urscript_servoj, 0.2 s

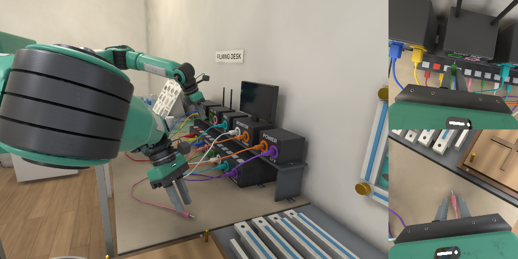R joints 91 54 -114 123 -126 85 -53, 517 -312 37, 29 -34 -90, -77 -63 -1, 27. L joints 98 26 -104 83 -104 68 -117, 749 116 157, 42 1 -91, 1 -100 0, 12. Torso joints 622. Camera 360 -805 400, 34 89 -29, 94 -35 1
servoj([1.5798, 0.9388, -1.9893, 2.1391, -2.1944, 1.4774, -0.9258]) # right
rq_move(193) # right
servoj([1.7107, 0.4509, -1.8186, 1.4551, -1.8139, 1.1811, -2.0437]) # left
rq_move(228) # left
set_torso([0.622])

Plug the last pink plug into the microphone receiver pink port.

servoj([1.5797, 0.9377, -1.9887, 2.1371, -2.1929, 1.4764, -0.9279]) # right
servoj([1.7091, 0.4499, -1.8191, 1.4536, -1.8158, 1.1799, -2.0421]) # left
rq_move(255) # left
